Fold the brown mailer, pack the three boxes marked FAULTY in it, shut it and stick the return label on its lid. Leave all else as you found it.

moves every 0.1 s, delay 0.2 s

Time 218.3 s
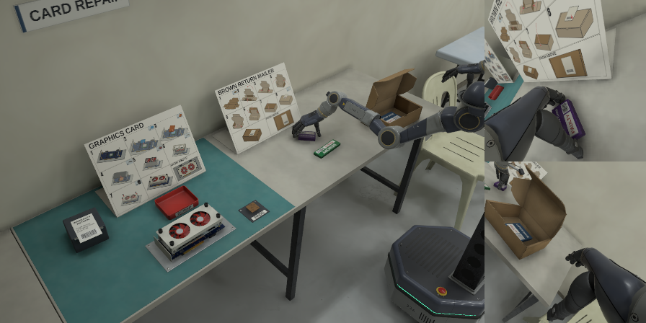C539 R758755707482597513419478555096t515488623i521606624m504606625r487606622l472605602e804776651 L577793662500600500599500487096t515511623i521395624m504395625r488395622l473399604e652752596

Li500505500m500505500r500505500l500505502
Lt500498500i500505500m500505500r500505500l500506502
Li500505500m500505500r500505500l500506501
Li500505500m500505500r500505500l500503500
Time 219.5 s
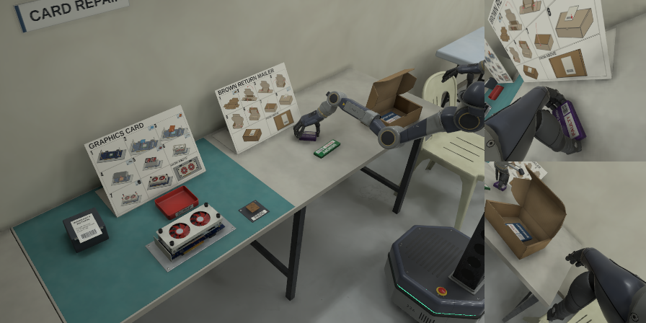C539 R758755707482597513419478555096t515488623i521606624m504606625r487606622l472605602e804776651 L577793662500600500599500487076t516502624i521411625m504410625r488411622l473417611e652752596

L508467498500500503500i500517499m500510499r500506500l499497498e496499495
L515449497501500506500t500470498l499497498
L526447494501502508500l499497498
L536455488501505508500t499469498l499497498
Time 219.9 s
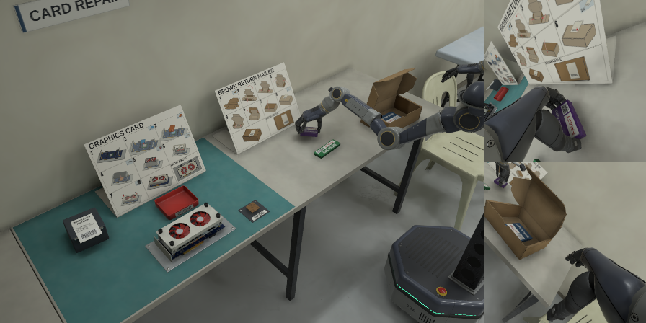C539 R758755707482597513419478555096t515488623i521606624m504606625r487606622l472605602e804776651 L579784662496600500599504487074t516500625i521411625m504411625r487411622l473417611e651752595

L546470481501510505500
L551483474501514503500
L553491471500516501500
L553494470500516500500e525524472
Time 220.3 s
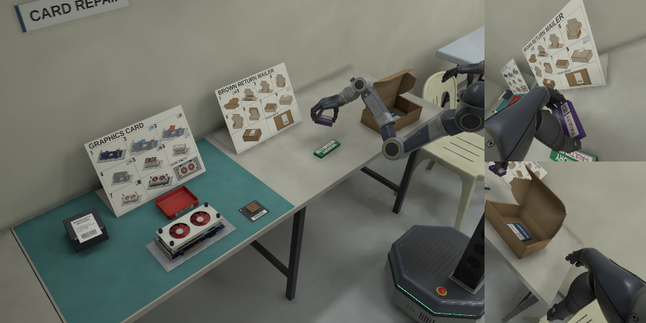C539 R759755707482597513419478555096t515488623i521606624m504606625r487606622l472605602e804776651 L596767656486599504596515477074t516500624i521411625m504411625r487411622l473418611e655759587

L553496470500516500500e527522473
L554497470499517499500e531520476
L555496472499518499500e534517480
L556496478500517500500e535515484
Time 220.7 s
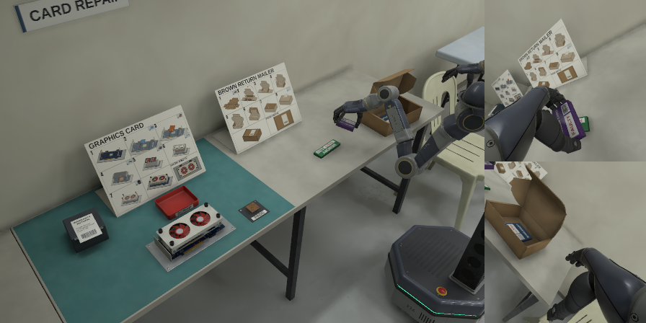C539 R758755707482597513419478555096t515488623i521606624m504606625r487606622l472605602e804776651 L622764641486599508586516451074t516500624i521411625m504411625r487411622l473418611e671773572

L557498489500517500500
L558499503500516500500
L556500518500514500500
L553501527500513499500
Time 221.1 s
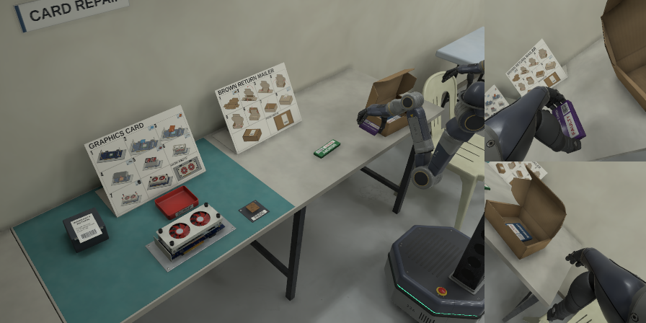C539 R759755707482597513419478555096t515488623i521606624m504606625r487606622l472605602e804776651 L647763637487598512571518432074t516500624i521411625m504411625r487411622l473418611e686779567

L551501530500512499500
L550500531500512500500
L550500532500512500500e482493523
L542500527500510500500t498469498l499496498e484492522
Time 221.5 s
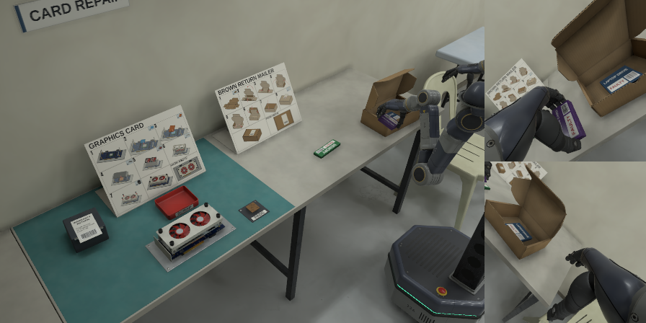C539 R758755707482597513419478555096t515488623i521606624m504606625r487606622l472605602e804776651 L671763650490598514556517419074t516500624i521411625m504411625r487411622l473418611e684778573

L522500513e493496512
L506500502e499500502
Le500501499
hold
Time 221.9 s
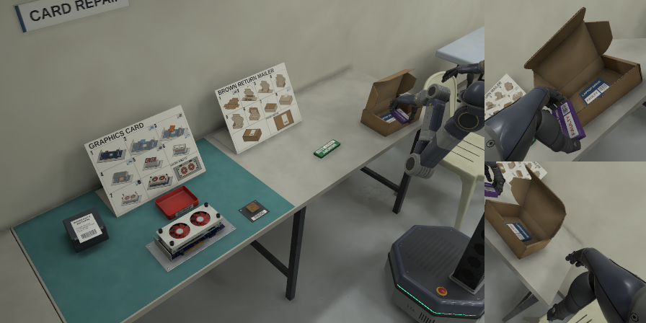C539 R759755708482597513419478555096t515488623i521606624m504606625r487606622l472605602e804776651 L682764658491599514549517415074t515500624i521411625m504411625r487411622l473417611e679775579

hold
hold
L499500499
hold
hold
